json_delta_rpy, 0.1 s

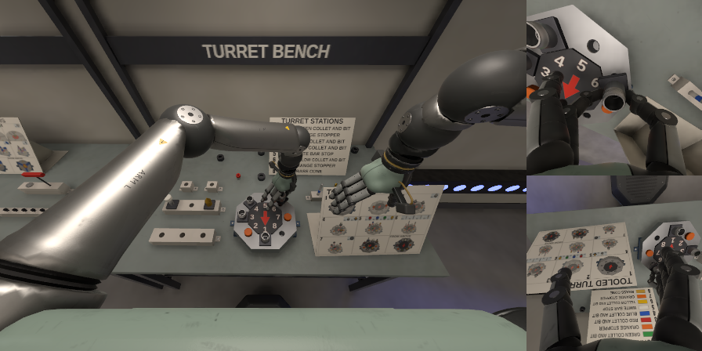R 372 -265 354, 0 0 -100, 0 100 0, 126, tips 0 -75 145, 23 74 147, 0 74 147, -23 74 147. L 538 -80 132, 0 4 -100, 50 -87 -3, 26, tips 0 23 144, 23 -79 145, 0 -21 146, -23 -81 144. Base. Head 0 50. Camera 133 -3 751, 64 0 -77, 0 -100 0

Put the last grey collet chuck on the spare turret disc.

{"left": {"position": {"x": -0.4, "y": 0.3, "z": -2.7}, "grip": 0.09}}
